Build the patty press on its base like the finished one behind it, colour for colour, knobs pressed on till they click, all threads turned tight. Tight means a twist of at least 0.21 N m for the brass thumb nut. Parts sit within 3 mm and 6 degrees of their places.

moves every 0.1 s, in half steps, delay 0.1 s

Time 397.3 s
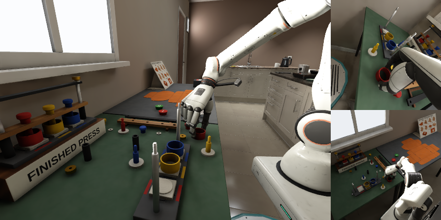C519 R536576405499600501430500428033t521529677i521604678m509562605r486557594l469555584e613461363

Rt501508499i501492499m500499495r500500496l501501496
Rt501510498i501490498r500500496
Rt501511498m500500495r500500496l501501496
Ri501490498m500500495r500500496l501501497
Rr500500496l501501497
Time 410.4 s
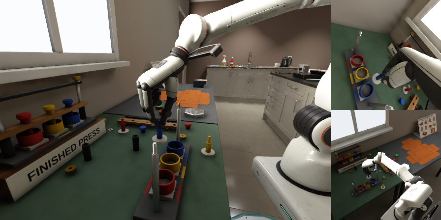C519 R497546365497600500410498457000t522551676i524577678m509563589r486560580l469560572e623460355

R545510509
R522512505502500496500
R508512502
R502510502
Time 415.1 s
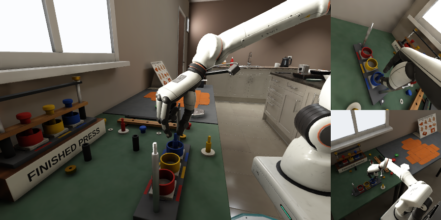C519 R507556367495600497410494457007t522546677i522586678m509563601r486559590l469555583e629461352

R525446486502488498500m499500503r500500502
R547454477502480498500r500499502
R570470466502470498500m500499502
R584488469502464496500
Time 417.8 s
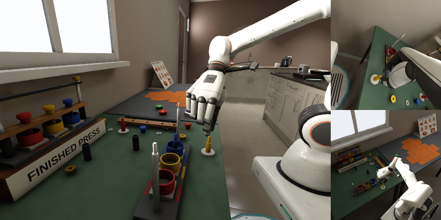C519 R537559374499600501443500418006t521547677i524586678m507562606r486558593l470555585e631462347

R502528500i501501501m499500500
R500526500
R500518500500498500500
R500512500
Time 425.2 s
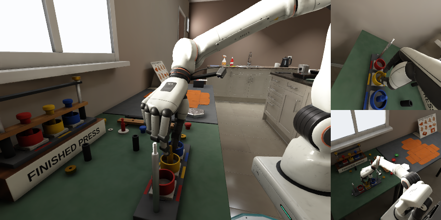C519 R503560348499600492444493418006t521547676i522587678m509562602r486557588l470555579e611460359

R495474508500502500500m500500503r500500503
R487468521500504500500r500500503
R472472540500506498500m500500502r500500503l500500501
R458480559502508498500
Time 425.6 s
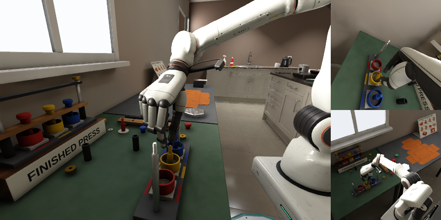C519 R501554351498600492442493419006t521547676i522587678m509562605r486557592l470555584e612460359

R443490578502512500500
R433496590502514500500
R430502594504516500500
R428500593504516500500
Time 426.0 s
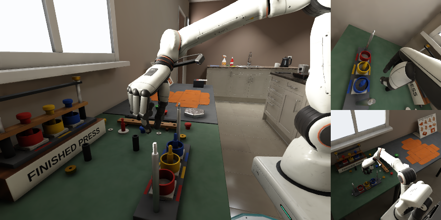C519 R488552369499600493435494424006t521547676i522587678m509562605r486558593l470555585e600462364

R430500593504516502500
R430500594504516502500
R430502594506518502500
R430504594506522502500
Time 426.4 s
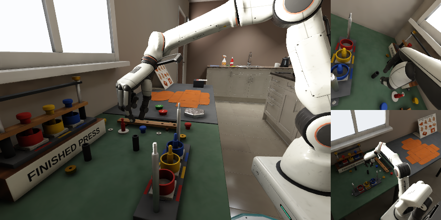C519 R474552387500600495427496432006t521547676i522587678m509562605r486558593l470555585e586468372

R429504591506528502500
R433506588508530502500
R442508574508528502500
R455510557506522502500
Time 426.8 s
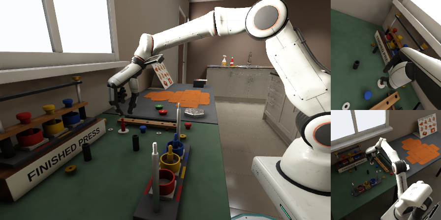C519 R457554410501600499414500449006t521547676i522587678m509562605r486558593l470555585e573476381

R474508534504514504500
R487508517504508504500
R496506504
R500506500
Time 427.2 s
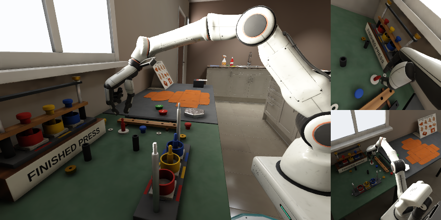C519 R452557417500600500410500457006t521547676i522587678m509562605r486558593l470555585e569480384

R502504498
R502502498
hold
hold
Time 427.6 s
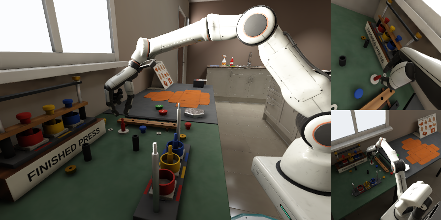C519 R452558417500600501410500457006t521547676i522587678m509562605r486558593l470555585e569480384

hold
hold
hold
R504496498
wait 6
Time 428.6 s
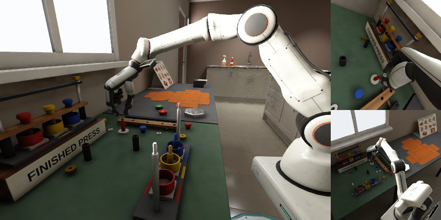C519 R452558417499600501410500457006t521547676i522587678m509562605r486558593l470555585e569479384

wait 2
R502502498
R502508498
R502516500
R502522500
R502526500
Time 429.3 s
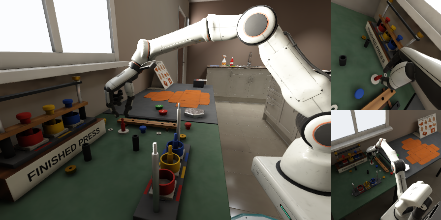C519 R452560416499600501410500457006t521547676i522587678m509562605r486558593l470555585e569480384

R502524500
R502518498
R502510500
R502504500
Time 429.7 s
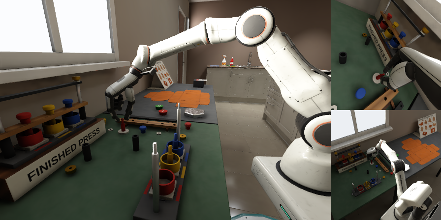C519 R452565416500600501410500457006t521547676i522587678m509562605r486558593l470555585e568480385

hold
Rt500502500i500497500
Rt500504500i500495500
Ri500495500
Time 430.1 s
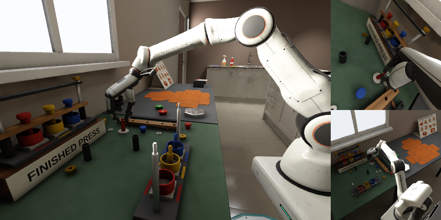C519 R452566417499600501410500457004t521548676i522585678m509562605r486558593l470555585e568481385

Rt501504500i501494500
Rt501504500i501494500
Rt500504500i501494500
Rt500501500i500497499
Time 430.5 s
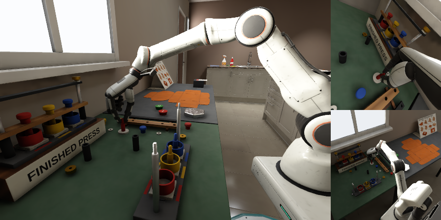C519 R452566417499600501410500457000t521552677i523580679m509562605r486558593l470555585e568481385

Rt501505498i501494497m500500498r500500498l501501498
Rt501509497i502491496m500499495r500500496l501501496
Rt501510497
Ri502490497m500500495r500500496l501501496
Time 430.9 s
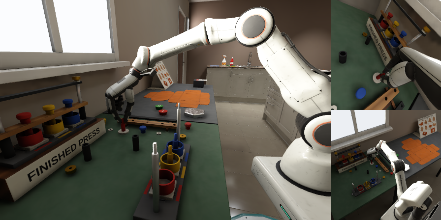C519 R452566417499600501410500457000t522552676i523578678m509562602r486558591l470556582e568481385

Rm500500495r500500496l501501496
Ri501490497r500500496
Rm500500496r499501496l500500497
Ri501491497m500500496r499501496l500500497
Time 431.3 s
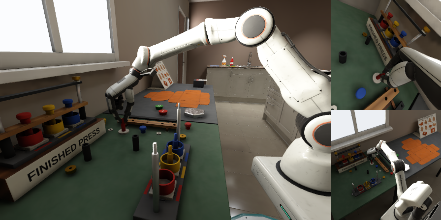C519 R452566417499600501410500457000t522553676i524578678m509562597r486558586l471557578e568481385

hold
R502494498t501510497m500500496r500501496l500501497
R504486498
R507474490m500501497r500502498l500501498
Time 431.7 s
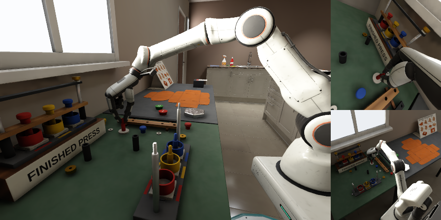C519 R452565416499600501410500457000t521553676i523578678m509562592r486559581l469558574e568480385

R513462479
R523454456m500502498r499502499l500501499
R536448436
R545446417
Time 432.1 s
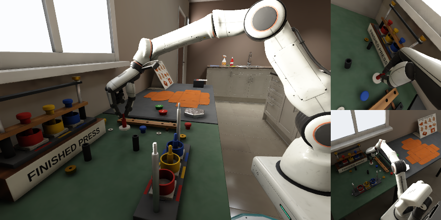C519 R456557410499600501410500457000t521553676i523578678m509564590r486560580l469559573e572476381

R550448407
R552458403
R554470401
R558482396
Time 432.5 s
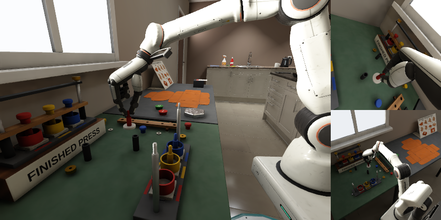C519 R466547389499600502409499458000t521553676i523578678m509564589r485561580l469559572e587467370

R560490396
R558496396
R558498396
R560500396
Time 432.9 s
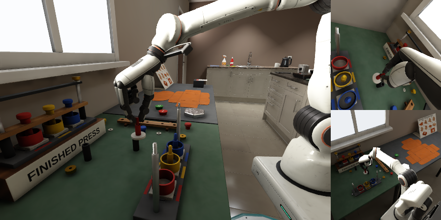C519 R478546366499600502409499457000t521553676i523578678m509564589r485561580l469559572e604461361

R560498394
R558498396
R556498400
R549502415
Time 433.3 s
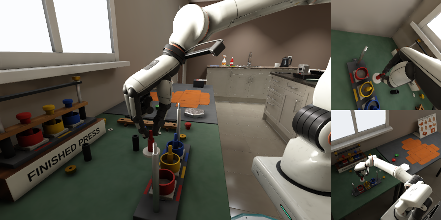C519 R491546343499600502409499457000t521553676i523578678m509564589r485561580l469559572e619460357

R536504436
R522508461
R513510481
R504510494
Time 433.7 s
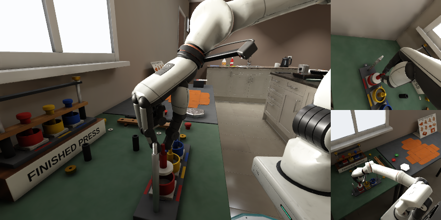C519 R497547331499600502410499457000t521553676i523578678m509564589r485561580l469559572e626461358

R500508500
R500506502
R502504502
hold
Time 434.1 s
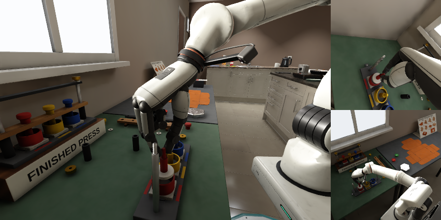C519 R498549330499600501410500457000t521553676i523578678m509564589r485561580l469559572e626461358

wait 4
R500498502
hold
R500500502
R500500502
hold
hold
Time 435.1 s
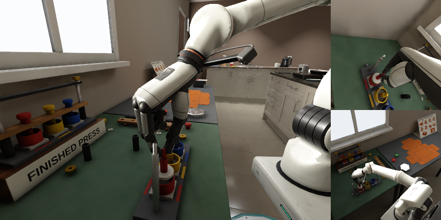C519 R498549330499600501410499457000t521553676i523578678m509564589r485561580l469559572e626461358

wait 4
R500502502
R500508504498500502500
R502512504
R502516504498500502500
R502520502
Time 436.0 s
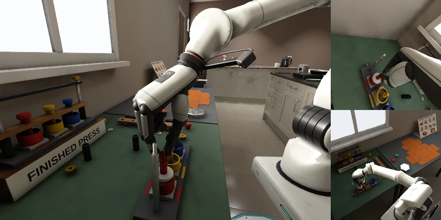C519 R498551330498600500410498457000t521553676i523578678m509564589r485561580l469559572e626461358

R502522502
R500522502
R500522502
R502518500
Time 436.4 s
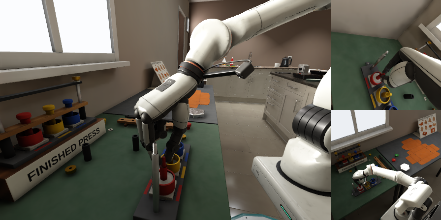C519 R498556330498600499410498457000t521553676i523578678m509564589r485561580l469559572e625461357

R502510500
R500504500
Rt502510497
hold
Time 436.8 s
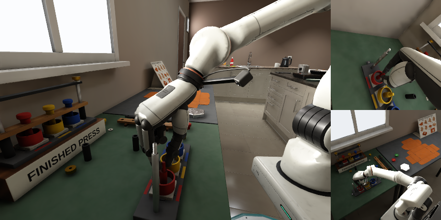C519 R498559330498600499410498457000t521553676i523578678m509564589r485561580l469559572e624460357

hold
Rt501505499i500496499
Rt499500500i500499500
Rt500499500i500501500
Rt500498500i500501500
Rt500498500i500502500
Rt500497500i500503500
Rt500495500i499507500m500497504r500499502l501498503
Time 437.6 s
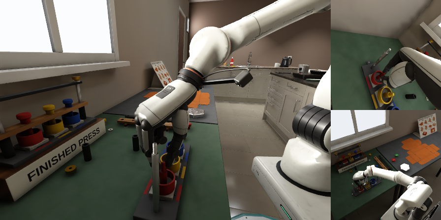C519 R498559330498600499410498457001t521550677i523580679m509564589r485561580l469559572e624460357

Rt500497500i499506500m500499505r500497509l501496505
Rm500498511r500499507l501497508
Rm500501507r500499504l501499504
R502494502m500500504r500500503l501500502
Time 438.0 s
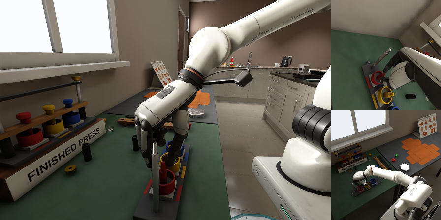C519 R498559330498600499410498457006t521546677i522587679m509562597r486559587l469556579e624460357

R502488502m499500503r500500503l501500502
R498476504498502500500m499500503r500500503
R492464506496508500500r500500503l501500502
R477460515494518500500t500495500i499504500m500500503r500500503l500500503
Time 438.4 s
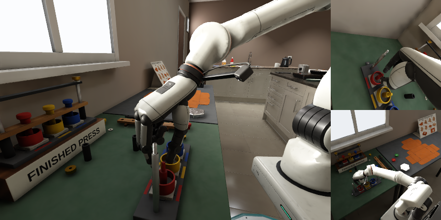C519 R497555331498600498409497459007t521546677i522587679m509562602r486558590l470556581e625461357

R456464529492532500500t500490500i499510500m500500503
R434474542488544503500t500490500r500499502l500500502
R419486551486552503500m500500501l501500501
R413496553486554503500
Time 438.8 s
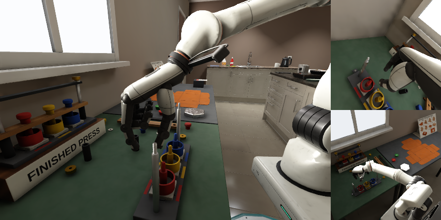C519 R488549336496600492402495480019t521538677i522594679m509562605r486558593l469555584e622460357

R413500553488556505500
R417500551488554505500
R417502549488554505500
R415510551488554505500
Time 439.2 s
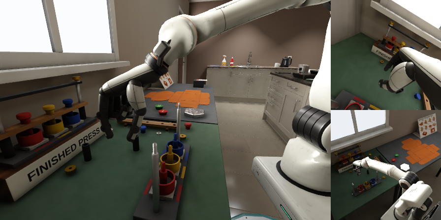C519 R467548348489598483404494526022t521536677i522596679m509562605r486557594l470555584e608461357

R413516551490556507500
R413524553490558505500
R415530551488558505500
R425532545490550505500
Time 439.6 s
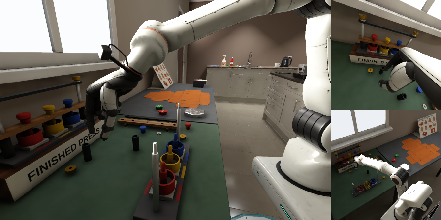C519 R447552359480596479423497563022t521536677i522596679m509562605r486557594l470555584e591464356

R442530536494540504500
R465522522496524504500
R483516511500512504500
R494510504502506502500
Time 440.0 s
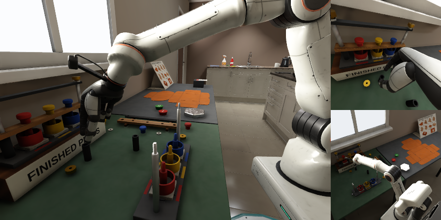C519 R436558366473594479441501580022t521536677i522596679m509562605r486557594l470555584e577470356

R500508500
R502504500
hold
R502500500
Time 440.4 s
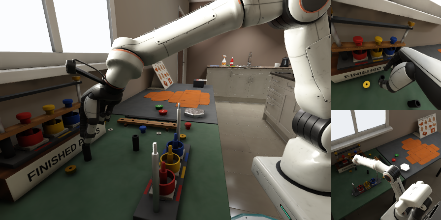C519 R435560366472594481442500582022t521536677i522596679m509562605r486557594l470555584e575471356

hold
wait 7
R502502502
R502508502
R504518502
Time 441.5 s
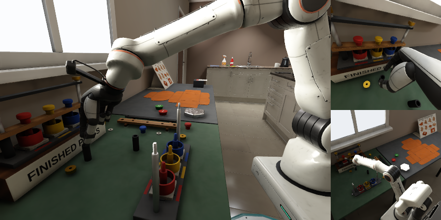C519 R435561366472594481442499581022t521536677i522596679m509562605r486557594l470555584e575471356

R504524500t500504500i500495500
R502526500t500503500i500496499
R502524500t501508499i501492498m500499498r500500498l500500498
R502518502498500502500t500501500i499498500m500500501r500499500l501500500
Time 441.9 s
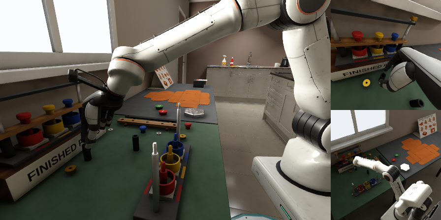C519 R435566366472594481442500581018t521538677i522593679m509562605r486557594l470555584e574472356

R502510502t500504499i500495499m500500499r500500499
Rt500500501i499502501m500500501r500500501l500500501
Ri500501500m499500501l500500501
Rt500499500r500500501
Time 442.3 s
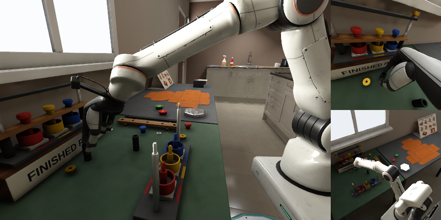C519 R435569366471594480442500581012t522542676i522589678m509562604r486557593l470555584e573472356

Rt500504500i501495500
Rt500506500i501496500
Ri501495500
Rt500505500i501495500
Rt500503499i500497499
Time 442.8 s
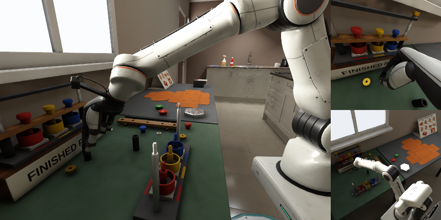C519 R435569366471594480442500581007t522546677i523587678m508562606r486557594l470555585e573472356

Rt500507498i500493498m500500497r500500497l500501498
Rt501512496i501489496m500500495r500500496l501500496
Rt502513496i501489496m501500495r500500496l501501496
Rt502513496i501488496m501500495r500500496l501501496
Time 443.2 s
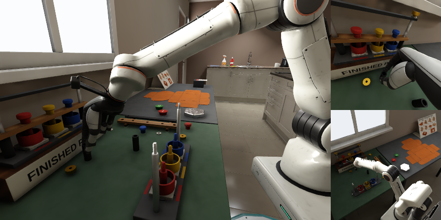C519 R435569366471594480442500581005t521547677i523586678m508562603r486557592l470556583e573472356

Rm501500496r500500496l501501496
Rm500500496r500501496
Rm500500496r500501496l500501497
Rm500500496r500501496l500501497
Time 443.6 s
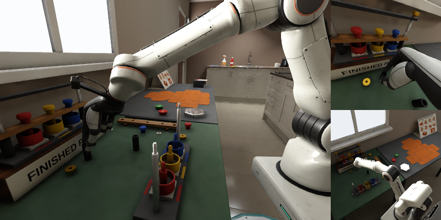C519 R435569366471594480442500581005t521548676i522585678m509563598r486557587l470557578e573472356

R502496500m500500496r500501496l500501497
R502492500m500500496r500501496l500501497
R506480502500498500500m500500496r499501497
R512468503500496500500
